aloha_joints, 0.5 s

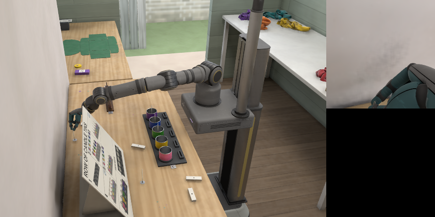R joints -28 79 -56 38 41 37 58, 751 98 73, 30 29 -91, 71 -70 0, 0, tips 12 33 104, 14 46 105, 5 37 61. Torso joints 587. Base. Camera 619 1413 971, -19 -83 -53, -98 21 1
[-0.492, 1.382, -0.977, 0.666, 0.724, 0.643, 1.017, 0.00, 0.012, 0.033, 0.104, 0.014, 0.046, 0.105, 0.005, 0.037, 0.061, 0.587, 0.000, 0.000, 0.000]

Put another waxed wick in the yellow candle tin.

[-0.491, 1.277, -0.993, 0.649, 0.697, 0.751, 0.998, 0.00, 0.013, 0.034, 0.104, 0.014, 0.045, 0.105, 0.005, 0.037, 0.061, 0.587, 0.000, 0.000, 0.000]
